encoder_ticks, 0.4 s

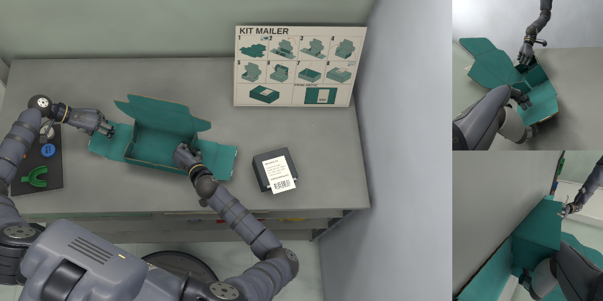R joints 30 27 -65 99 9 -29 -42, 548 12 33, 88 4 -48, -9 99 -8, 0, tips 21 35 106, 19 49 109, 7 45 63, -10 43 56, -22 42 50. L joints 29 48 -30 67 110 -77 -90, 512 319 26, 5 -29 -96, -16 94 -30, 38, tips 15 -20 125, 24 -73 125, 6 -73 125, -10 -40 66, -21 -39 60. Torso joints 774. Base. Camera 80 -228 1314, 35 9 -93, 26 -96 1
2393,2357,1314,3175,2147,1720,1568,0,21,35,106,19,49,109,7,45,63,-10,43,56,-22,42,50,2382,2599,1702,2810,3299,1176,1018,38,15,-20,125,24,-73,125,6,-73,125,-10,-40,66,-21,-39,60,774,0,0,2048

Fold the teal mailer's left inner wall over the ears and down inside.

2372,2349,1320,3150,2114,1754,1566,0,20,53,95,24,29,90,7,45,63,-10,42,56,-21,42,51,2414,2599,1723,2856,3383,1112,1050,37,15,-22,124,23,-73,126,6,-73,126,-10,-40,66,-21,-39,60,774,0,0,2048
